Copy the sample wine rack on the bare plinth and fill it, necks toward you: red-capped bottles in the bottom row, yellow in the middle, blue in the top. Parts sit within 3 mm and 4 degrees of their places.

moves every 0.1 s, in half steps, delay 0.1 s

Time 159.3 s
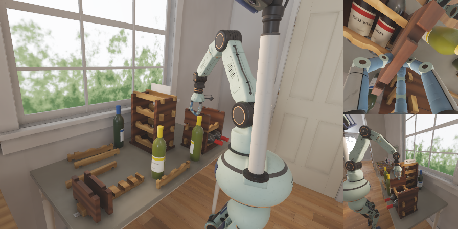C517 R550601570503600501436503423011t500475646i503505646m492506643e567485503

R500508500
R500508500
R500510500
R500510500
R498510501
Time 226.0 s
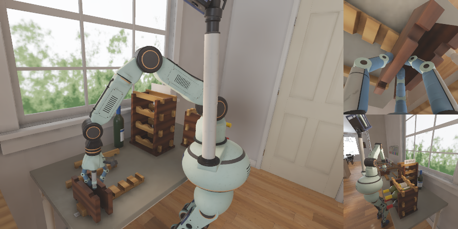C517 R425642427500600499434499425023t500475648i508507649m482511646e475513451

Rt500518492i481486485m518490490
Rt500522489i476483480m521488486
R500500500t500522489i482483484m514490491
Rm511490493
Rt500521490i484482485
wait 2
R500470500
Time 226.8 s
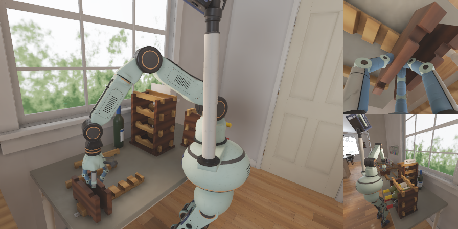C517 R426643427500600500434500425012t500477647i502507645m491507643e475513451

R505438504501502502500i485481485m510489492
R524418521503514501500
R545412543502526499500
R562420563499536498500i487480486
R571434576499544498500
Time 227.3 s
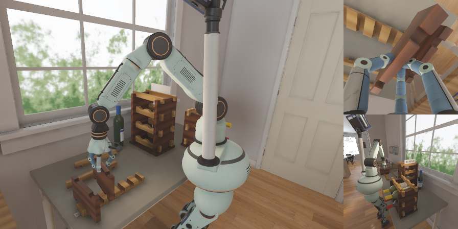C517 R432625433499600500425500434012t500477647i502507645m490506643e483500456

R574444584500550500500
R573450587500552500500
R572454588498554501500t500522489i488480486m509490493
R574454591497556499500
R574452591497554499500
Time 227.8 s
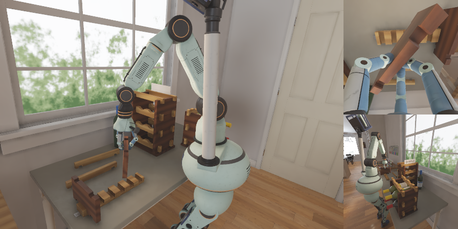C517 R452611456497600498403497477012t500476647i502506645m490506643e504481471

R574452591499554498500
R574454591499554498500t500523489i489479487m508490494
R573454589499552498500
R573454589499552498500
R573456589498552497500
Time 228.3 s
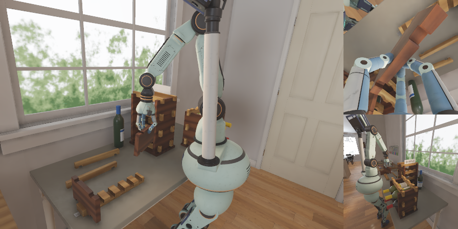C517 R472598481496600497404497527012t500476647i502506645m490506643e530471480

R573456589498550497500
R574458591500550496500t500523488i490478487m507491495
R578466591500548496500
R581472591500548496500
R584482589499548494500
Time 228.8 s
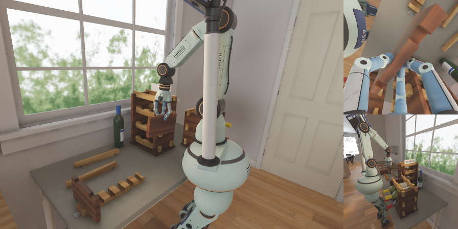C517 R493587506496600495427500568012t500476647i502506645m490506643e551469475

R588490592499546494500t500524488i491478487m506491495
R586498588500544496500
R588504587500544496500
R592498580499544494500
R600488573499542494500
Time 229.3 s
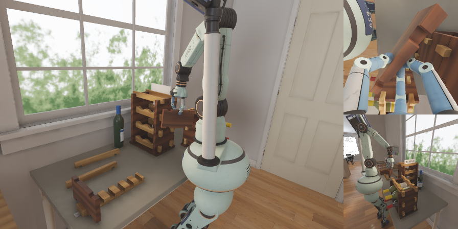C517 R517586530496600494462504592012t500476647i502506645m490506643e547469471

R606476560501538495500
R611468548501534495500
R615462536499530494500
R614456527499528494500
R611450522501528495500i492478488m505491496
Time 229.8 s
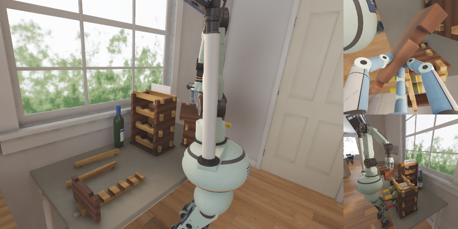C517 R547578543496600493495506600012t500476647i502506645m490506643e542469474

R611442522501528495500
R600438533500526496500
R584438554500526496500
R563452586500526496500
R542470608500524496500
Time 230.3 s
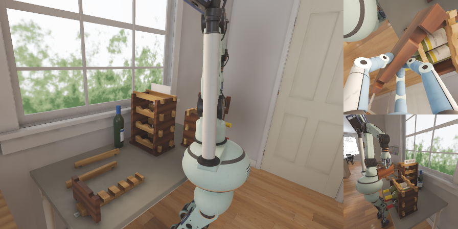C517 R573562554497600495521505598012t500476647i502506645m490505643e542469480

R530480620500524496500
R526484620502526496500t500525487m504490496
R524488621503526498500
R524494621503526498500
R527504622503526498500
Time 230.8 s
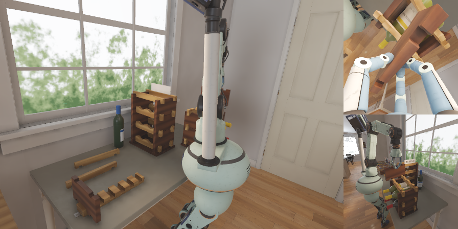C517 R581558586498600496544505590012t500476647i502506645m489505643e552474507

R531516617503526498500
R532534604503524498500
R532548588504520500500
R522546557503514501500
R514536527502508499500i493479489
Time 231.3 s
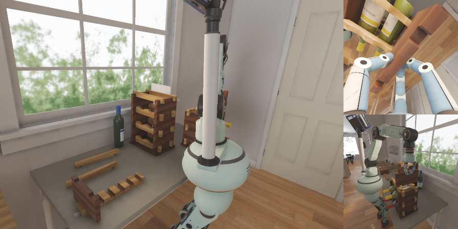C517 R589566614498600497562503578012t500476647i502506645m489505643e562489533

R504516507
R500504500
Rm503489496
hold
hold
